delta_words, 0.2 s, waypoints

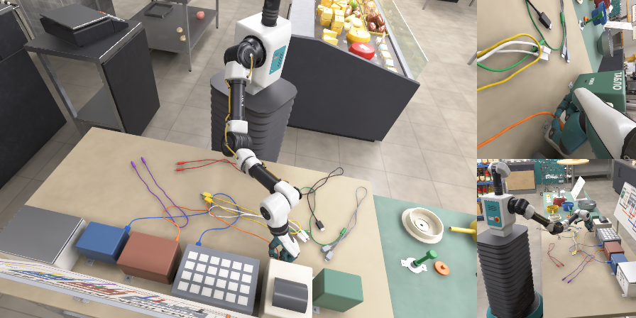R 191 873 312, -31 86 -40, 95 26 -19, 0, tips 18 37 106, 19 54 108, 6 45 63, -10 43 56, -22 42 51. Base. Camera 910, 5 75 66, 100 -7 0

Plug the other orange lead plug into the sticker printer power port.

R left 3 up 4 near 8 tipnear 2 tipleft 1 open 1t501512493i503488492m500500500r500500500l501500501 B500500500
